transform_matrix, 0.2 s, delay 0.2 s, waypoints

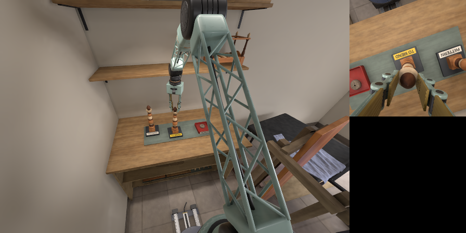R 908 -3 321, 0 0 -100, 47 88 0, 44. Base. Camera 63 191 934, 76 -17 -63, -22 -98 0
matrix: -0.880 0.475 -0.001 0.908 0.475 0.880 0.000 -0.003 0.001 0.000 -1.000 0.321; gripper: 0.044
base: 0.000 0.000 0.000

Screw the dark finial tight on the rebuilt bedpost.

matrix: -0.953 0.303 -0.002 0.909 0.303 0.953 0.000 -0.003 0.002 -0.001 -1.000 0.321; gripper: 0.024
